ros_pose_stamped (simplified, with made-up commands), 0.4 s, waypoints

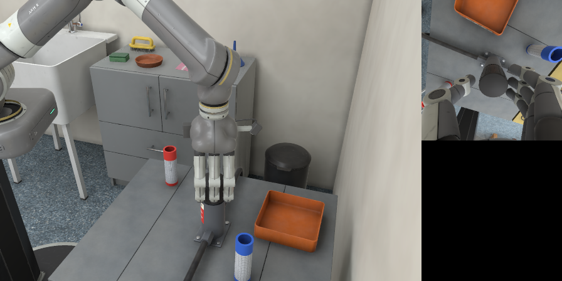R 639 -212 157, 0 0 -100, 2 -100 0, 71, tips 0 -48 176, 30 45 178, 0 46 178, -30 45 178. Camera 632 -916 696, 0 85 -52, 100 0 0
pose: {position: {x: 0.6390, y: -0.2124, z: 0.1574}, orientation: {x: -1.000, y: -0.010, z: 0.001, w: 0.001}}
gripper: {position: 0.0706}
thumb: {thumb_x: 0.0000, thumb_y: -0.0479, thumb_z: 0.1758}
index: {index_x: 0.0303, index_y: 0.0455, index_z: 0.1782}
middle: {middle_x: 0.0000, middle_y: 0.0460, middle_z: 0.1782}
ring: {ring_x: -0.0303, ring_y: 0.0450, ring_z: 0.1778}

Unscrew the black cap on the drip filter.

pose: {position: {x: 0.6414, y: -0.2129, z: 0.1575}, orientation: {x: -0.908, y: 0.418, z: -0.001, w: -0.001}}
gripper: {position: 0.0705}
thumb: {thumb_x: 0.0000, thumb_y: -0.0482, thumb_z: 0.1759}
index: {index_x: 0.0303, index_y: 0.0454, index_z: 0.1784}
middle: {middle_x: 0.0000, middle_y: 0.0455, middle_z: 0.1783}
ring: {ring_x: -0.0303, ring_y: 0.0446, ring_z: 0.1777}
